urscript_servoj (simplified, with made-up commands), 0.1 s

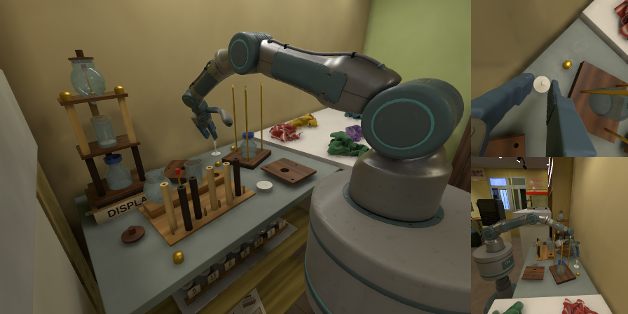R joints -23 66 52 -34 55 -97, 800 200 110, 35 -35 -87, -67 -74 3, 29. Torso joints 197. Base. Camera -227 411 453, 87 -27 -41, -32 -95 -6
servoj([-0.3985, 1.1590, 0.8996, -0.5967, 0.9590, -1.6996])
rq_move(174)
set_torso([0.197])
set_base([0.000, 0.000, 0.0000])

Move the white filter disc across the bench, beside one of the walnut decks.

servoj([-0.3979, 1.1587, 0.8992, -0.5960, 0.9564, -1.7091])
